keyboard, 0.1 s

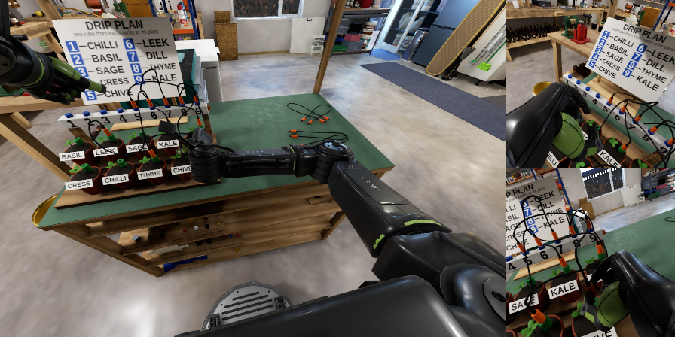R -221 349 415, -75 56 34, 33 -13 94, 2, tips 17 34 107, 18 56 108, 7 45 63, -11 43 56, -22 42 51. L -361 168 399, 27 71 65, 92 0 -38, 11, tips 17 -29 106, 18 -66 108, 6 -43 74, -10 -40 66, -22 -39 59. Base. Camera 492, 0 74 67, 100 0 0

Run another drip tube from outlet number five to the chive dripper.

R> f3 w1 x2
